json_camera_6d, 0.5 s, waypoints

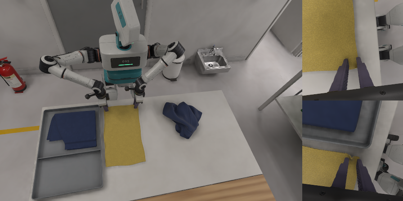R -327 57 1345, 0 54 84, -20 -82 53, 21. L -119 36 1386, -21 56 80, -20 -82 53, 21. Base. Camera 1194, 11 -55 -83
{"right": {"position": [-0.327, 0.057, 1.345], "rotation": [-0.979, 0.168, -0.114, -0.203, -0.822, 0.531], "gripper": 0.021}, "left": {"position": [-0.119, 0.036, 1.386], "rotation": [-0.957, 0.054, -0.285, -0.203, -0.825, 0.528], "gripper": 0.021}, "base": [0.000, 0.000, 0.000]}

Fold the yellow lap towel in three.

{"right": {"position": [-0.328, 0.058, 1.348], "rotation": [-0.979, 0.169, -0.110, -0.202, -0.826, 0.526], "gripper": 0.010}, "left": {"position": [-0.118, 0.037, 1.389], "rotation": [-0.958, 0.056, -0.280, -0.203, -0.824, 0.529], "gripper": 0.010}, "base": [0.000, 0.000, 0.000]}
